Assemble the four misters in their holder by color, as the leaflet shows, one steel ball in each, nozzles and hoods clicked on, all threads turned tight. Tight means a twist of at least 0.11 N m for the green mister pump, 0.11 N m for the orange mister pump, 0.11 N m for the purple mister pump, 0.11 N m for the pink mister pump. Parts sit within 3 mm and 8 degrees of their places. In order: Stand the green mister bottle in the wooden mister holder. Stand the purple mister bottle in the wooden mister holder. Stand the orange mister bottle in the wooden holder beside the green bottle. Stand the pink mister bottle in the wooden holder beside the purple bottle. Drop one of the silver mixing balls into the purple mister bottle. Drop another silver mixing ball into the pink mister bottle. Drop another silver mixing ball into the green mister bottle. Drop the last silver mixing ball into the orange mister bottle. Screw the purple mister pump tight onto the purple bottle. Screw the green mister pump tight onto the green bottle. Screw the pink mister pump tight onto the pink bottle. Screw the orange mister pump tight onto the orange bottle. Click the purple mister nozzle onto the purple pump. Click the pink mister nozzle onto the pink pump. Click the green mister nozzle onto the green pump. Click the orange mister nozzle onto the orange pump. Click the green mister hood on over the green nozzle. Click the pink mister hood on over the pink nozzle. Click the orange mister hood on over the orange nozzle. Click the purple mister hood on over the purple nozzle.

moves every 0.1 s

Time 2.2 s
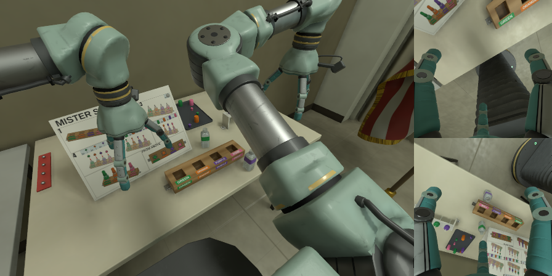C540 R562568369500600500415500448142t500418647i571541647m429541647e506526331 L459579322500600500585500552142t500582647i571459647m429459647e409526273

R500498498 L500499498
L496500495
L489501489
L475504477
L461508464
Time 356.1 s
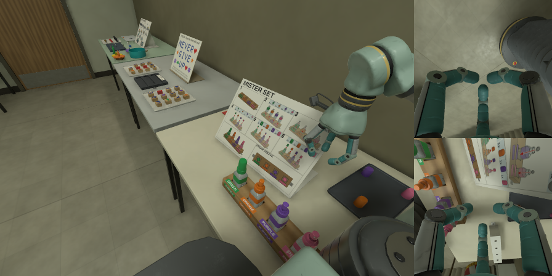C540 R585589334499600500599501486040t500472646i524514646m476514646e632554286 L392592266500600500593500535015t500516632i514492632m486492632e362550205

R584510483500512499500e516500436
R584510484500512499500e511498442
R584509486500512499500e507497451
R585510488500511500500
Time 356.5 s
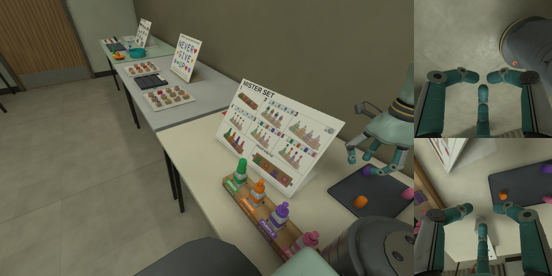C540 R612593329499600500596501472040t500472646i524514646m476514646e637554266 L392592267500600500593500535015t500516632i514492632m486492632e362550206

R585510492500509499500
R586510497e500492486
R585510502e500493500
R585510507e499495515
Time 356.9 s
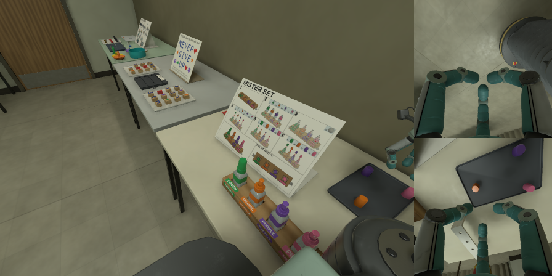C540 R640596328499600500594501465040t500472646i524514646m476514646e637551259 L392592267500600500593500536015t500516632i514492632m486492632e362550206

R583511512e498495529
R580518514e496500539
R573531515
R560546513501500499500
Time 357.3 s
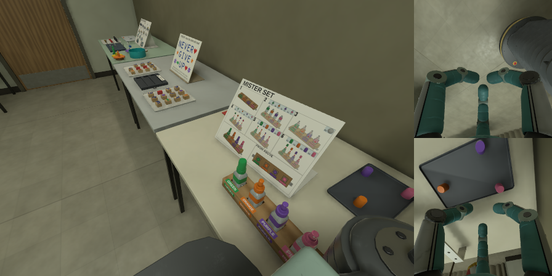C540 R667602332498600500593501464040t500472646i524514646m476514646e636552270 L392592267500600500594500535015t500516632i514492632m486492632e362551206

R541561509
R523565506
R509555503
R502538502e498521509
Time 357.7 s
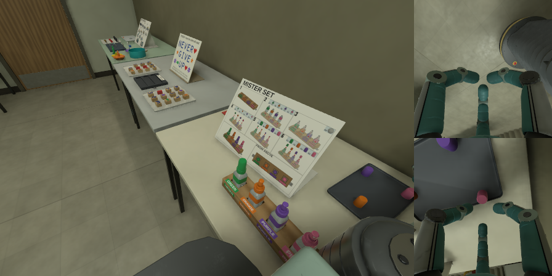C540 R678623334499600500593501464040t500472646i524514646m476514646e634560279 L392592267500600500593500535015t500516632i514492632m486492632e362550205

R500519501e498514504
hold
hold
hold
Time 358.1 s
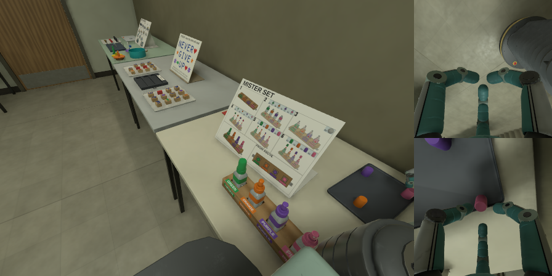C540 R678628334499600501593501464040t500472646i524514646m476514646e633563280 L392592267500600500593500536015t500516632i514492632m486492632e362551205

hold
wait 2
R498498498
hold
hold
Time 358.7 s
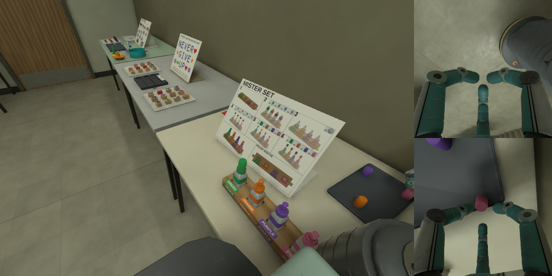C540 R678628334499600501593501464040t500472646i524514646m476514646e634563280 L392592267500600500593500535015t500516632i514492632m486492632e362551206

hold
hold
R498506502
R496514504
R496521505
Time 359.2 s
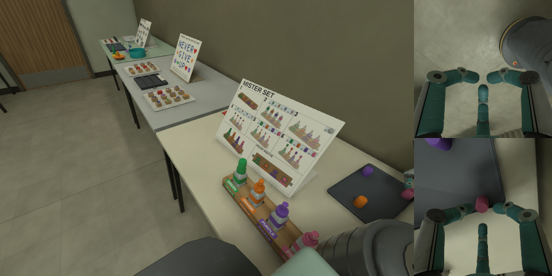C540 R677630335499600501593501464040t500472646i524514646m476514646e633564280 L392592267500600500593500535015t500516632i514492632m486492632e362551206

R498522502
R499515500
hold
hold
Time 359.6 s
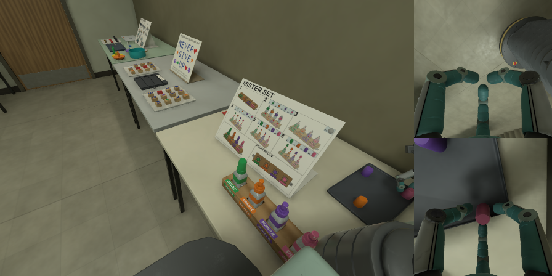C540 R677636336499600500593501464040t500472646i524514646m476514646e633567281 L392592267500600500594500535015t500516632i514492632m486492632e362551205

hold
Rt500503500i497498500m503499500
R500499499t500511500i490494500m509495500
Rt500508500i493496500m507496500
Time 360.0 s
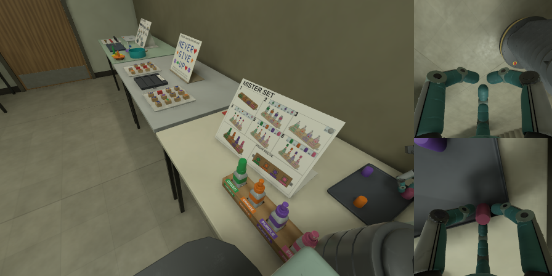C540 R677636336499600501593501464028t500479646i519511647m480511646e633567281 L392592267500600500593500535015t500516632i514492632m486492632e362551206

Rt500503499i496497499m504498499
Rt500502500i498499500m502499500
Rt500503499i496498499m503498499
Rt500507497i491495496m508495496
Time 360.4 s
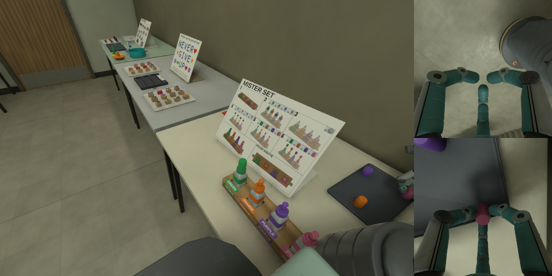C540 R677636336499600501593501464023t500481646i517510646m482510646e633567282 L392592267500600500593500535015t500516632i514492632m486492632e362550206

Rt500510495i486492493m513492493
R499497499t500510496
R499492498m512493494
R496485498500498500500
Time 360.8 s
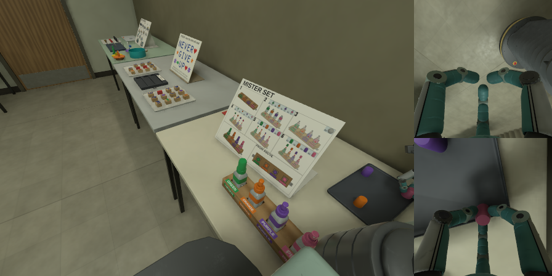C540 R677635336499600501593501464021t500482646i516509646m483509645e633567281 L392592267500600500593500535015t500516632i514492632m486492632e362550205

R484479496500491500500
R468474495500481500500e508490468
R449473492500472500500e510491460
R436474491500467500500e508490459
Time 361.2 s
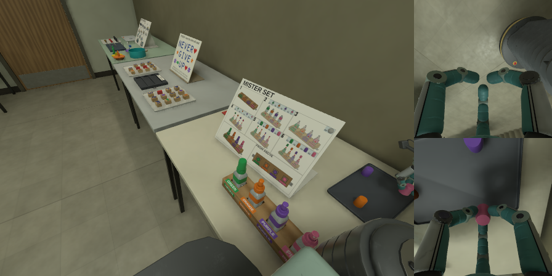C540 R666628334500600500599501485021t500482646i516509646m483509645e635564273 L392592267500600500593500535015t500516632i514492632m486492632e362550205

R426475490500463500500e506489464
R421475489500460501500e504487471
R417475489500458501500e502489478
R416475488500458501500e502487486
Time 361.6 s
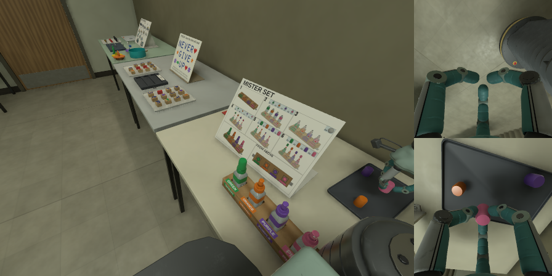C540 R641620331500600500596500528021t500482646i516509646m483509645e637560262 L392592267500600499593500535015t500516632i514492632m486492632e362551206

R415475488500458501500e500487495
R416476488499457501500e501489504
R416475489499457501500
R416475489499457501500
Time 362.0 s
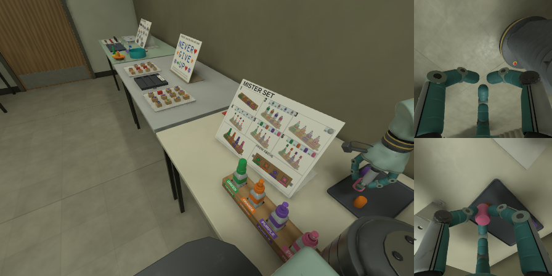C540 R614613328500600500572500569021t500482646i516509646m483510645e637557261 L392593267500600500594500535015t500516632i514492632m486492632e362551206

R416475490499457501500e497492532
R415475491499458501500
R415475495500460501500
R416475499500464501500
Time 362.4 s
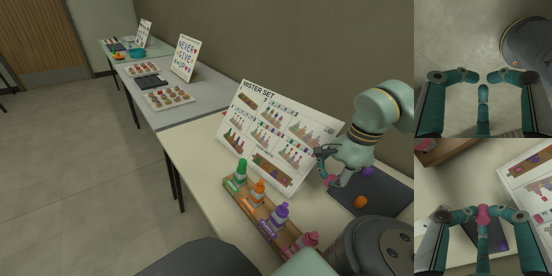C540 R587605326500600500534500594021t500482646i516509646m483510645e636553273 L392593267500600500593500535015t500516632i514492632m486492632e362551206

R417475504500474501500
R417475508499485501500
R418476513
R419476517
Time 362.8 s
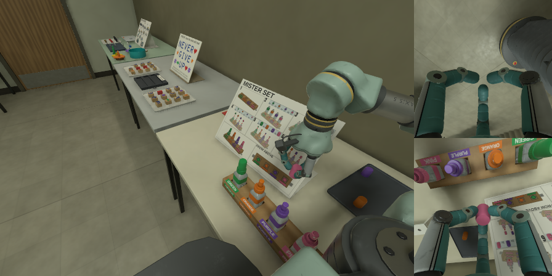C540 R560597329500600499516501599021t500482646i516509646m483510645e626553300 L392593267500600500594500535015t500516632i514492632m486492632e362551206

R424477519
R430479518e437500570
R445488514
R461499509
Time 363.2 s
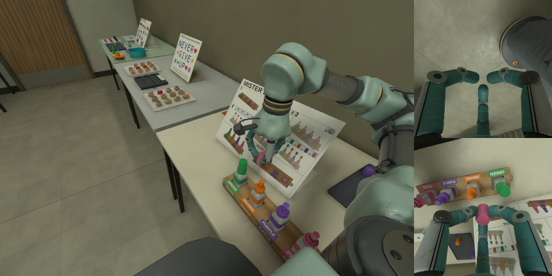C540 R539591334500600499516501599021t500482646i516509646m483510645e607554324 L392593266500600499594500535015t500516632i514492632m486492632e362551205

R479505504
hold
R498501500
hold
hold
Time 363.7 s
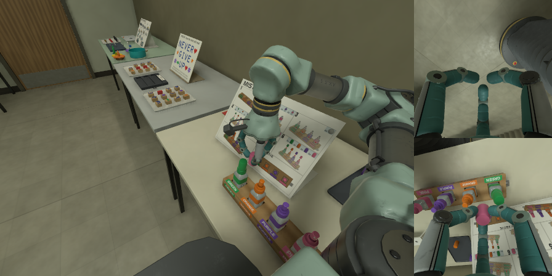C540 R535593335500600499516501599021t500482646i516509646m483510645e602555328 L392593266500600500593500535015t500516632i514492632m486492632e362551205

hold
hold
R501500499
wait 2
R501499499
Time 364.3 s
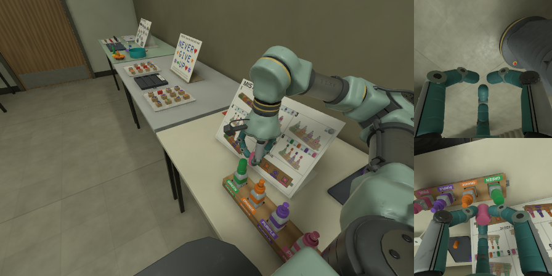C540 R535593335500600499516501599021t500482646i516509646m483510645e602555328 L392593266500600500593500535015t500516632i514492632m486492632e362551205

hold
Rm512494495
hold
B500501498
B499504489
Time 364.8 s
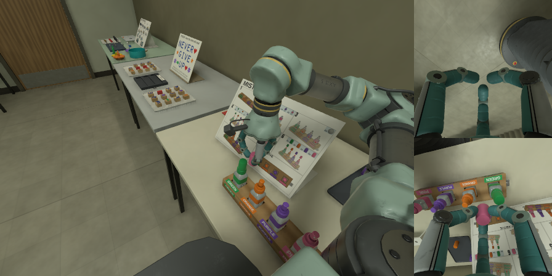C540 R535593335500600499516501599021t500482646i516509646m483510646e602555328 L392593266500600500593500535015t500516632i514492632m486492632e362551205

B498510475
B496517458
B496523445
B495527433
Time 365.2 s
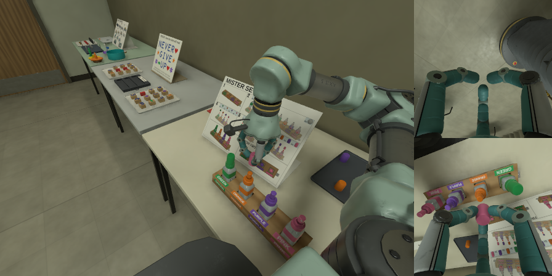C540 R535593335500600499516501599021t500482646i516509646m483510646e600555331 L392592266500600500593500535015t500516632i514492632m486492632e363551202

B495530426
B494532421
B494532420
B495531423
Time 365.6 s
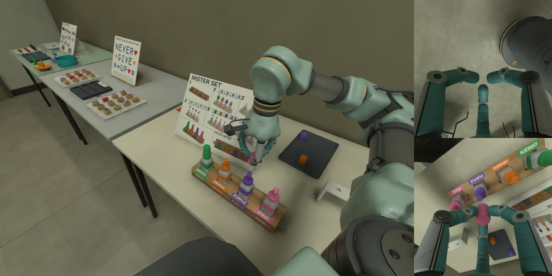C540 R535593335500600499516501599021t500482646i516509646m483510646e600555332 L392593266500600500594500535015t500516632i514492632m486492632e364551203

B495528429
B496524439
B496519450
B497514465
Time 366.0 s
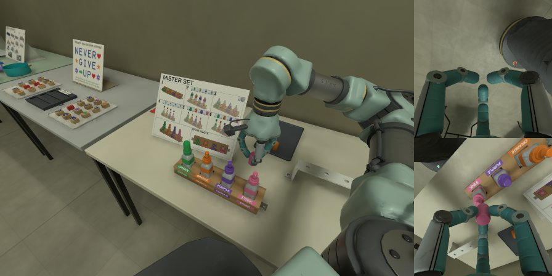C540 R535593336500600499516501599021t500482646i516509646m483510646e601555330 L392593267500600500593500535015t500516632i514492632m486492632e363551204

B498508481
hold
hold
B500500500
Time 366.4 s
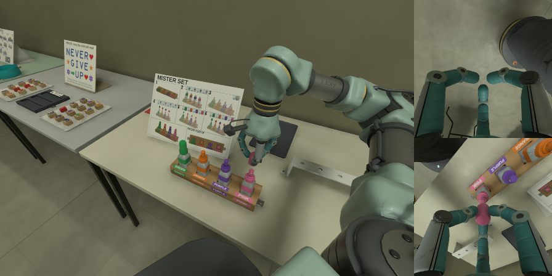C540 R535593335500600499516501599021t500482646i516509646m483510646e602555328 L392593266500600500594500535015t500516632i514492632m486492632e362551205

R502500499
R502501498
R502507498i487494494m512493494
R501514499500499500500
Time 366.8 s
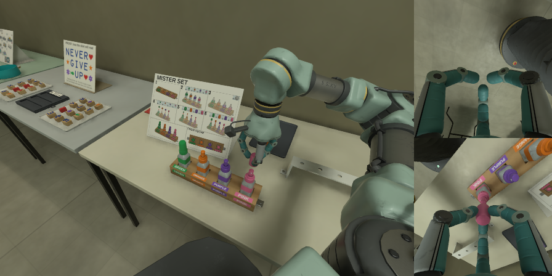C540 R536595335500600499516501599021t500482646i516509646m483510646e603555328 L392593266500600500594500535015t500516632i514492632m486492632e362551205

R501518500
R501517499
R500511499
hold
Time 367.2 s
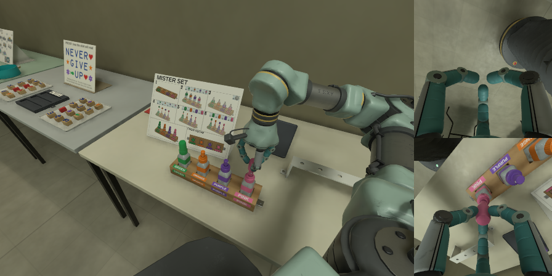C540 R536600335500600499515501599021t500482646i516509646m483510646e603557327 L392593266500600500593500535015t500516632i514492632m486492632e362551205

hold
hold
R500504499t500512494i484491490m516491491
R499511499t500521488i473485481m527484482
R499518499t500528482i465481471m534480472
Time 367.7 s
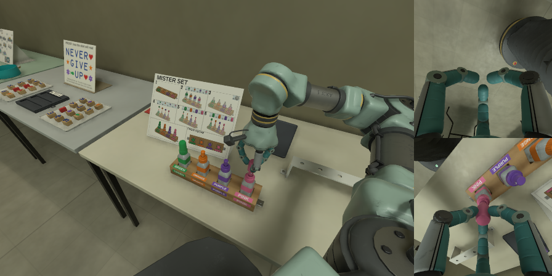C540 R535602335500600499515501599020t500483645i515509645m484510646e604558327 L392593266500600500593500535015t500516632i514492632m486492632e362551205

R500522499t500529481i465480470m535479470
R500523499t500529481i464480469m536479470
R501522499t500530480i463479467m537479468
R500519498m537478467
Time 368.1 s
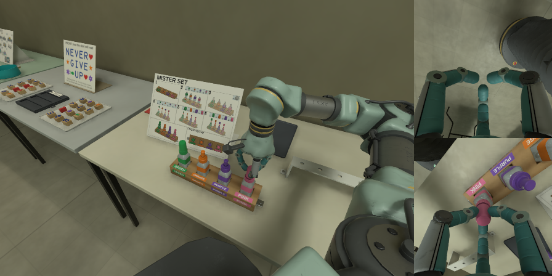C540 R535609335500600499515501599019t500484645i515509645m484509645e604561326 L392593266500600500594500535015t500516632i514492632m486492632e362551205

R501516498i463478467
R501516499t500532477i462477463m539477464
R501514500t500533476i460476461m540477462
R501508500t500534474i459476458m541476459
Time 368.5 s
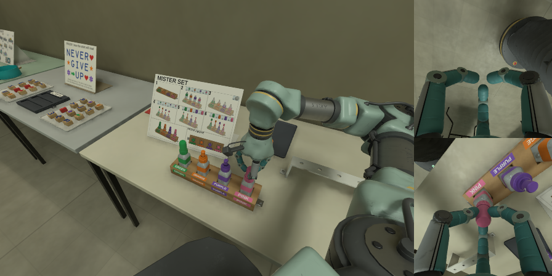C540 R535610336499600500515500599018t500484644i515509644m484509644e605561327 L392593267500600500593500535015t500516632i514492632m486492632e362551207

R501501500t500536473i458475456m542475457
R501494500i458475455m543475456
R501489500t500536472
R501489499
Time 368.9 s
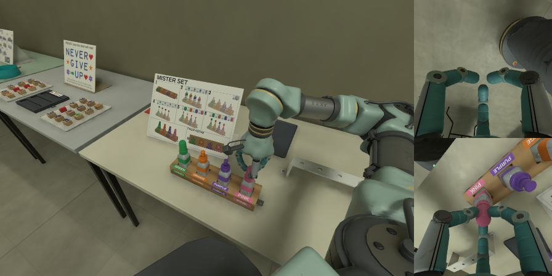C540 R535609336500600499515501599018t500484644i515509644m485510644e604560326 L392593267500600499594500535015t500516632i514492632m486492632e362551205

R501490498
hold
hold
hold
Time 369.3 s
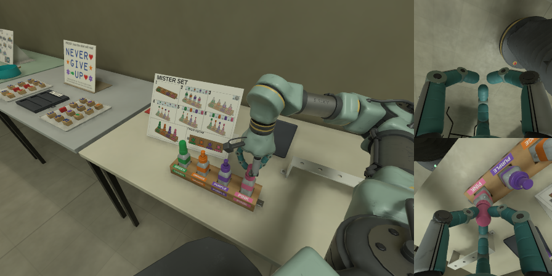C540 R535607335500600499515501599018t500484644i515509644m485510644e604560326 L392593266500600500594500535015t500516632i514492632m486492632e362551205

hold
hold
hold
hold
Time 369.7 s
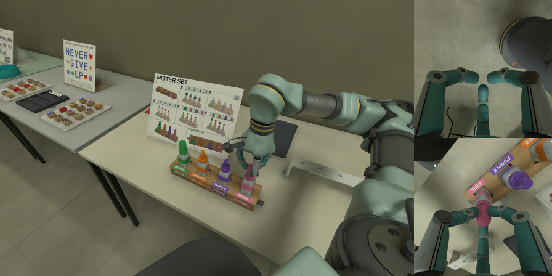C540 R535607335500600499515501599018t500484644i515509644m485510644e604560326 L392593266500600500593500535015t500516632i514492632m486492632e362551205

R500504499
R500508499
R500508499
hold
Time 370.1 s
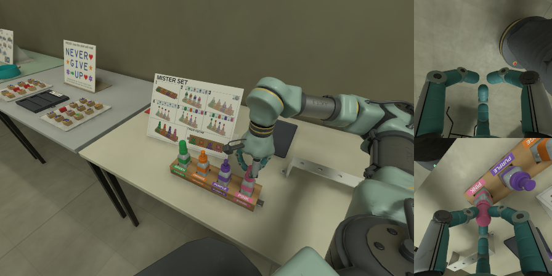C540 R535609335500600499515501599018t500484644i515509644m485510644e604560326 L392593266500600500594500535015t500516632i514492632m486492632e362551205

hold
R501499498
hold
hold
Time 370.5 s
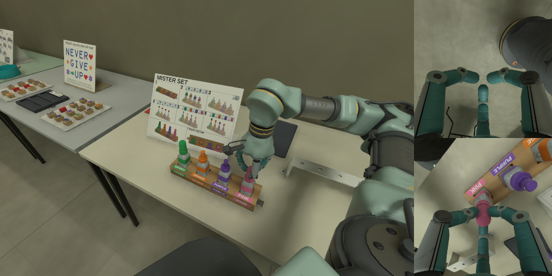C540 R535609335500600499515501599018t500484644i515509644m485510644e604561326 L392593266500600500594500535015t500516632i514492632m486492632e362551205

R500499499
Rt500520489i473485482m526484482
Rt500501500i499500500m501500500
Rt500499500i501500500m499500500
Rt500498500i502501500m498501500
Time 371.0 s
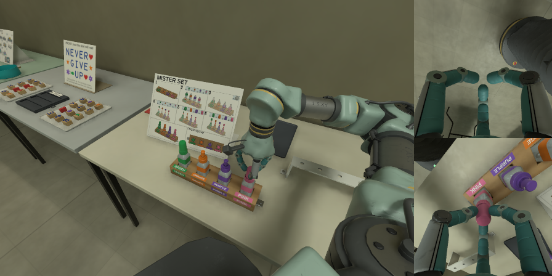C540 R535609335500600499515501599023t500482645i517510645m483511645e604561326 L392593266500600500594500535015t500516632i514492632m486492632e362551205

Rt500497499i502501499m498501499
Rt500494500i505503500m496502500
Rt500492501i506504501m494503501
Rt500494502
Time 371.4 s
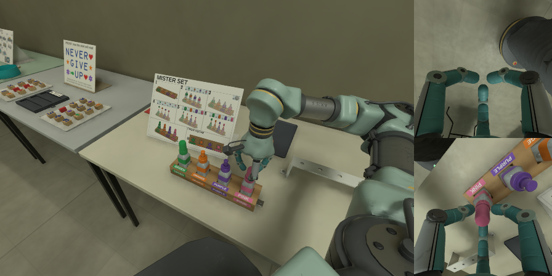C540 R535609335500600499515501599035t500474645i522513646m478513645e604561326 L392593266500600500593500535015t500516632i514492632m486492632e362551205

Ri503502501
Rt500498501m498501501
R500494499
R500486499i501500500
R503473504500503500500
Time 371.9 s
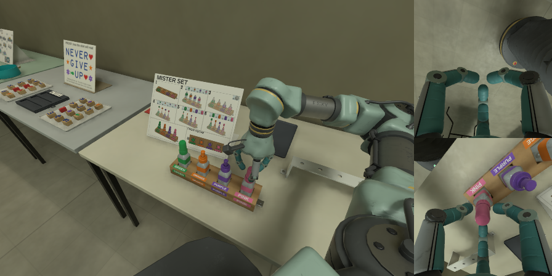C540 R535608335500600499515501599040t500472647i524514646m475515646e604560326 L392593266500600500594500535015t500516632i514492632m486492632e362551205

R508459512500508500500
R517463526500514500500
R526481542500519500500
R534505555500522500500
